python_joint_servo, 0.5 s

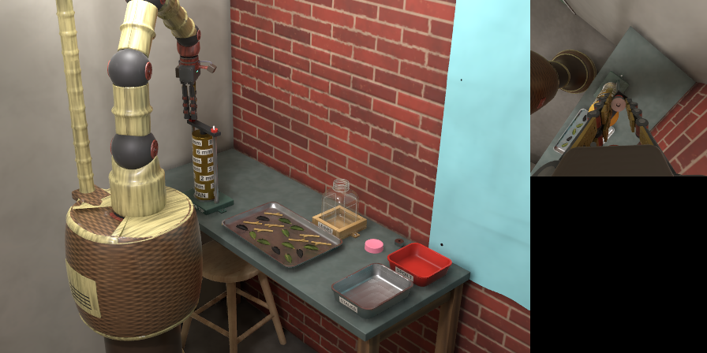R joints -35 4 28 93 0 53 -91, 474 309 1092, 1 0 -100, 81 58 1, 27. Torso joints 260. Base. Camera -989 -1632 2046, 61 65 -45, 73 -68 0
arm.servo_j([-0.609, 0.073, 0.491, 1.631, -0.003, 0.931, -1.581])
arm.gripper.move(0.027)
torso.move(0.260)
base.move(0.000, 0.000, 0.000)

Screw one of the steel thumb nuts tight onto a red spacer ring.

arm.servo_j([-0.608, 0.073, 0.491, 1.632, 0.002, 0.936, -0.772])
arm.gripper.move(0.022)
